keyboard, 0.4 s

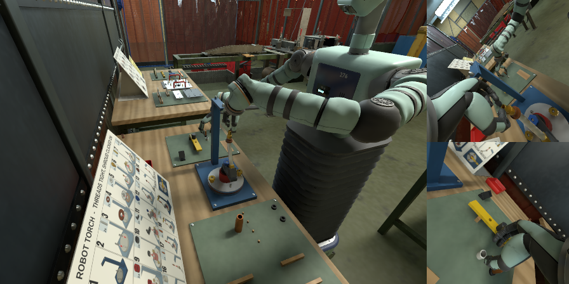R -27 566 973, 0 100 0, -94 0 -34, 29, tips 13 18 104, 20 60 105, 6 60 105. L 62 347 613, -1 100 3, 32 3 -95, 10, tips 15 -23 91, 15 -56 92, 5 -37 63. Base. Camera 624, 1 55 84, 100 -1 0

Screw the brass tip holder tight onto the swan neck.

L> a1 f6 w1
